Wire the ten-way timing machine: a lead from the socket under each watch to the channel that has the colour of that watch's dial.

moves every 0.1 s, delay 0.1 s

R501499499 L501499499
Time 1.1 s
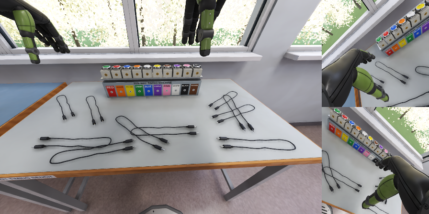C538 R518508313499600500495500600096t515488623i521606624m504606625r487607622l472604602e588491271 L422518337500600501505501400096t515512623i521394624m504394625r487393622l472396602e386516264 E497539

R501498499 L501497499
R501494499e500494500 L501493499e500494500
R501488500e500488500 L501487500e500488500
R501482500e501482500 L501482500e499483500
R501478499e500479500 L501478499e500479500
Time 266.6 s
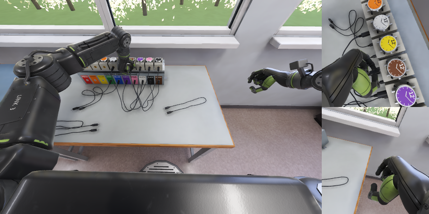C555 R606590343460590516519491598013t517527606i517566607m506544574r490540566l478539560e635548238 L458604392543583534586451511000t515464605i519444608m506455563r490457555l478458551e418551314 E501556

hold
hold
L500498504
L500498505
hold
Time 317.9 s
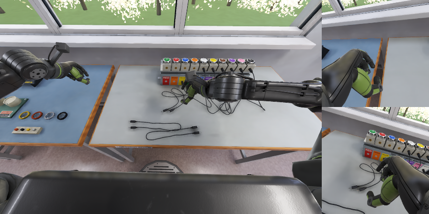C555 R524595333459591510512495599040t515509616i515585617m507543574r490541566l479539559e616550289 L413589353536591520544503410012t517472606i517433608m506456574r490460566l479461560e369552253 E501556

R447510493499498500500e450506539 L476504488504517500500
R447512493499497501500e447508533 L479503489503514500500
R448513493499497501500 L486501492502510501500
R449516492499497500500 L493501495501507501500
R451519493499497500500 L498499497
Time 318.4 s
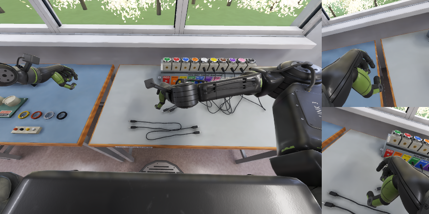C555 R494600330458591505508497600040t515509616i515585617m507543574r490541566l479539559e589552309 L401590348540590515518508402012t517472606i517433608m506456574r490460566l479461560e368549242 E501556

R454525493499497501500e452517511 L500499498
R460531494499496501500
R466536495498496501500
R477539496498496500500
R487536497499497500500e485521497
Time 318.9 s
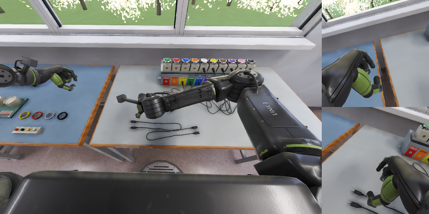C555 R471616327458591500501501600040t515509616i515585617m507543574r490541566l479539559e566564314 L400591347540590514515508402012t517472606i517433608m506456574r490460566l479461560e368549241 E501556

R495527498e492515497
R499517499e496509498
R501507500e499504499
hold
R501499499
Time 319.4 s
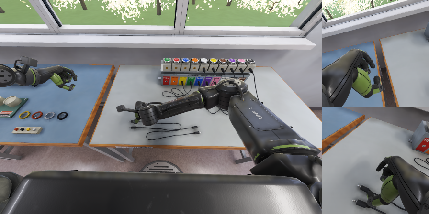C555 R467629326458591498499502600040t515509616i515585617m507543574r490541566l479539559e562571312 L401591347540590514515508402012t517472606i517433608m506456574r490460566l479461560e368549241 E501556

hold
hold
hold
R502499499 L502499499
R503499499 L504498499
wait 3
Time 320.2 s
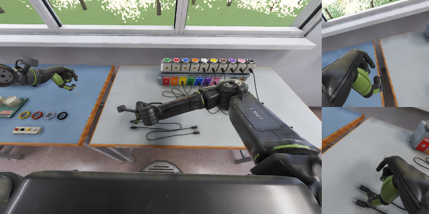C555 R467629326458591498499502600040t515509616i515585617m507543574r490541566l479539559e563572312 L401591347540590514515508402012t517472606i517433608m506456574r490460566l479461560e368549241 E501556

hold
R500500499
R499501499500501500500
R498502499500502501500
R498502499500503501500
R498503498500503500500
R497503498500503500500
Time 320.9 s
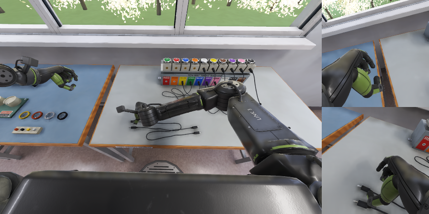C555 R466631326457590499501502600040t515509616i515585617m507543574r490541566l479539559e561573312 L401591347540590514515508402012t517472606i517433608m506456574r490460566l479461560e368549241 E501556

R497503498500502500500
R498503499500502500500
R500504499
R501504499
R501504499
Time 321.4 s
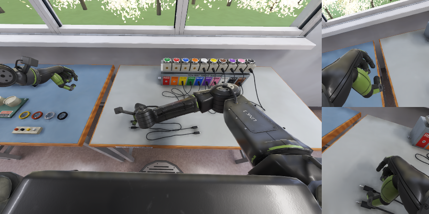C555 R465633326458591500505502600040t515509616i515585617m507543574r490541566l479539559e559575311 L401591347540590514515508402012t517472606i517433608m506456574r490460566l479461560e368549241 E501556

R501505499
R500505499
R500504499
R501504499
R501504499
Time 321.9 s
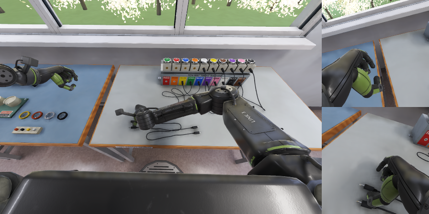C555 R465636326458591500505502600040t515509616i515585617m507543574r490541566l479539559e558577311 L401591347540590514515508402012t517472606i517433608m506456574r490460566l479461560e368549241 E501556

R501504499
R501504499
R501499499
hold
Ri499500500
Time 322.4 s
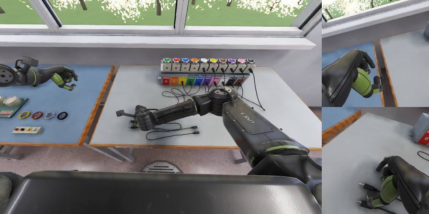C555 R465637326458591501505502600040t515509616i516585617m507543574r490541566l479539559e558578311 L401591347540590514515509402012t517472606i517433608m506456574r490460566l479461560e368549242 E501556

hold
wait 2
R500501500t500505494i501492491
R499503502t501512491i501488491
R499504502i502489493
R500503500t501509495i501491498
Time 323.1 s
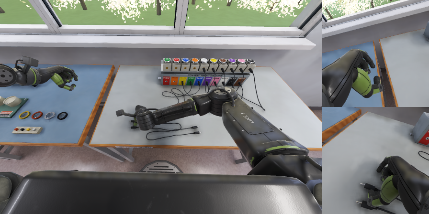C555 R464638327458591500505502600031t515514611i516577610m507543574r490541566l479539559e558579310 L401591347540590514515508402012t517472606i517433608m506456574r490460566l479461560e368549241 E501556

R500502499t501509499i501488500
R500502499t501509500i501488500
R500501498t501507500i501495500
R500500497t501507500i501495500
R501500497t500506500
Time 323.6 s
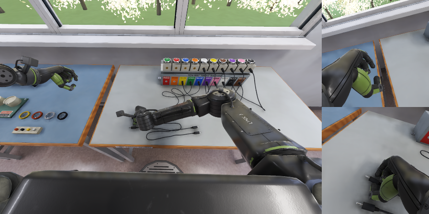C555 R464640327458591500505502600009t517529607i518562608m507543574r490541566l479539559e557580310 L401591347540590514515508402012t517472606i517433608m506456574r490460566l479461560e368549241 E501556

R501501496t500503499i500497499
Rt500503496i501490495m500500497r500500498l500500498
R501501496t501508494i503486492r500500497
R501500496t502511493i503485491m500500497l501500497
R501499496t501508497i501491496m500500497r500500497
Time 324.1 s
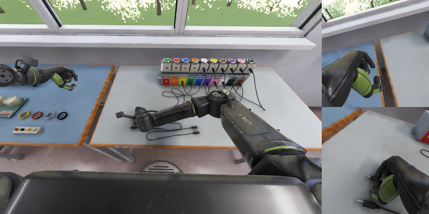C555 R464640326458591500505502600001t517533605i519556606m507543572r490541564l479540558e557581310 L401591347540590514515508402012t517472606i517433608m506456574r490460566l479461560e368549241 E501556

Rt501505498i501493498m500500497r500500497l501501498
Rm500500497l500500498
Rt501506497i502491496m500500497r500500497l500500498
Rt501507496i502489495m500500497l500500498
Rt501509495i502487493m500500497r500501497l500501498
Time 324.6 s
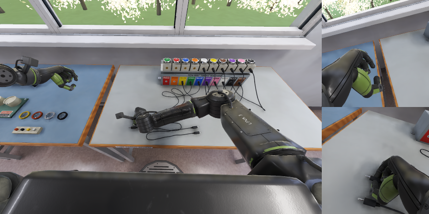C555 R464640325458591500505502600001t518534606i519556607m507543568r490540561l479540555e557581310 L401591347540590514515508402012t517472606i517433608m506456574r490460566l479461560e368549242 E501556

Rt501511494i502486492m500500497r500501497l500501498
R501499499t502513492i503484490l500501498
R501493499m500501498r500501498
R501485500t502512493i502486491l500501499
R502472501500501500500t501507496i501490494m500501499l500501499e500484506
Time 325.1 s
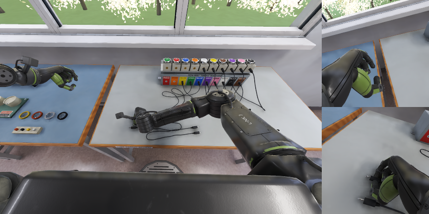C555 R464639325458591500505502600000t518534606i519556608m507544564r490541557l478541552e557580310 L401591347540590514515508402012t517472606i517433608m506456574r490460566l479461560e368549242 E501556

R504461502500503500500t501504498i502493497m500501499r499501499e500477508
R507451504500506500500i502493496e500475508
R510446506500508500500e502472508
R515445508500509500500t500505497i501491495r500501500e505471507
R519448511500511500500t501507496i501489494e506473505
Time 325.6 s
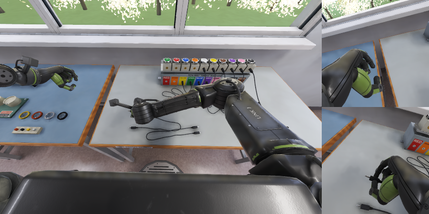C555 R466618327458591504513502599002t518534606i520556608m507545562r490542556l478542551e559569313 L401591347540590514515508402012t517472606i517433608m506456574r490460566l479461560e368549241 E501556

R525452515500513499500t501509495i502488493e510475504
R530457519500514499500t501510494i502487491e512477502
R535464522500516500500t501512493i503486490e516482500
R538471525500517500500t501511494i503486491e519485499
R541482528500518499500t501509495i502488493e519491498
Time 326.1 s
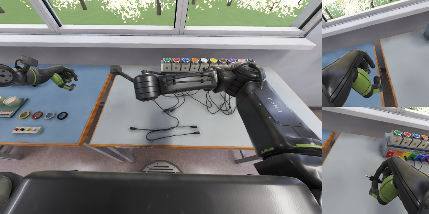C555 R480595336460591513537502593001t518534606i519556608m507545562r490543556l478542551e566557315 L401591347540590514515509402012t517472606i517433608m506456574r490460566l479461560e368549241 E501556

R543491530500519499500t501504498i502492496e520495497
R542501530499519500500e519501496
R540510529499519500500i499492495e516506496
R537518528500520500500e510509497
R534524527500520499500e504512498
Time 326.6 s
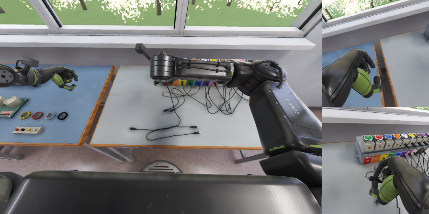C555 R502592353467591525566504575002t518534606i520556608m507545562r490543556l478542551e576555313 L401591347540590514515509402012t517472606i517433608m506456574r490460566l479461560e368549241 E501556

R530528525500520499500e498515499
R526531523500520500500e496517499
R522534520500520500500t501505497e490518500
R518533518500520500500t500504497e485516501
R515533515500520500500t501506496i502491494
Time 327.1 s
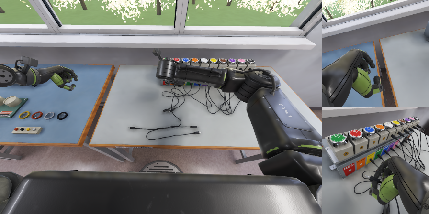C555 R517608366479592534589504546002t518534606i519556608m507545562r490543556l478542551e576563312 L401591347540590514515508402012t517472606i517433608m506456574r490460566l479461560e368549241 E501556

R512532513500519500500t500505497
R509529512500519500500t500504497i501492495
R507526511500519500500t501506497i501490494
R505522511500516500500t501508496i501489493
R504517511500512500500t501506497i501491494
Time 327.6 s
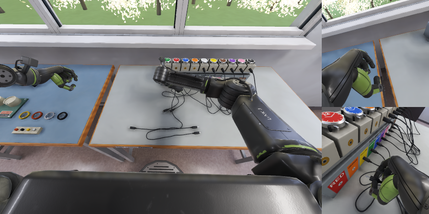C555 R524625374492592538599504511002t518534606i519556608m507545562r490543556l478542551e565572312 L401591347540590514515508402012t517472606i517433608m506456574r490460566l479461560e368549241 E501556

R503511510500508500500t501505497
R502506507500504500500t501504497i499492495
R501502503
hold
R501499499501500500500
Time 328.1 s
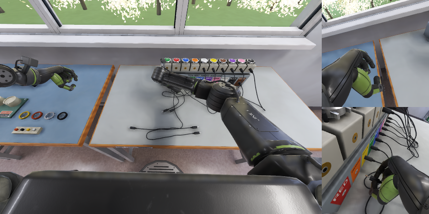C555 R525631379498592539600503498002t518534606i519556608m507545562r490543556l478542551e557575311 L401591347540590514515508402012t517472606i517433608m506456574r490460566l479461560e368549241 E501556

hold
hold
R501498502499499500500
R502498506
R502499510498498501500
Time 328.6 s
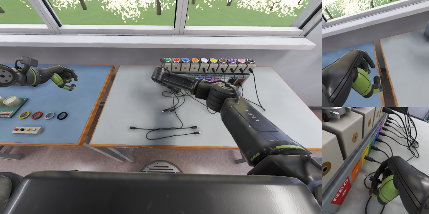C555 R525631379498592539600503498002t518534606i519556608m507545562r490543556l478542551e557575312 L401591347540590514515508402012t517472606i517433608m506456574r490460566l479461560e368549241 E501556

R503499511498497501500
R503499510
R502499507
R501498506
R501498505
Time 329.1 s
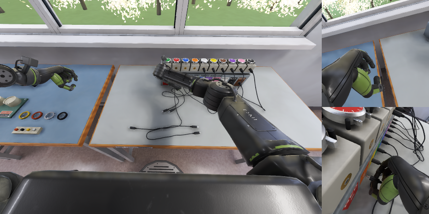C555 R526631385496593536600504501002t518534606i519556608m507545562r490543556l478542551e553573312 L401591347540590514515508402012t517472606i517433608m506456574r490460566l479461560e368549241 E501556

R501498504
R501499503
Rt500506497i502490494
R501499501t501507496i502489493
Rt502509495i503487492
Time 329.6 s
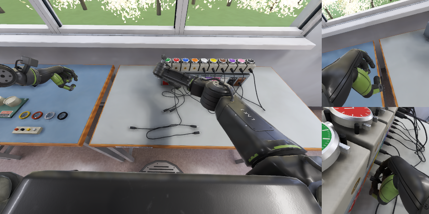C555 R526631387496593536600504501002t518534606i519556608m507545562r490543556l478542551e551573312 L401591347540590514515509402012t517472606i517433608m506456574r490460566l479461560e368549242 E501556

Rt502511494i502486490
Rt502512494i500484488
Ri503484488
Rt503516491i504481486
R501498502t504521487i506477481
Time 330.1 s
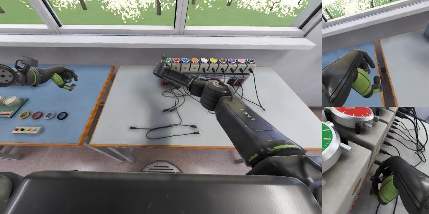C555 R526631388496593536600504501001t517534606i519556608m507545562r490543556l478542551e551573312 L401591347540590514515508402012t517472606i517433608m506456574r490460566l479461560e368549241 E501556

R500498504t504522487
R499498504t504524486i506475480
R499497503
hold
Ri506474479
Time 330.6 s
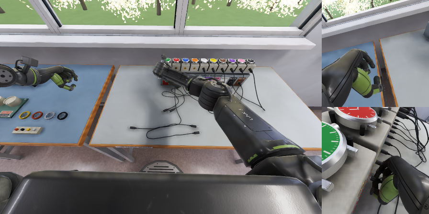C555 R526631389496593536600504501000t516535606i519556608m507545562r490543556l478542551e549573312 L401591347540590514515509402012t517472606i517433608m506456574r490460566l479461560e368549242 E501556

hold
hold
hold
hold
R499498502500501500500
R499498504500503500500
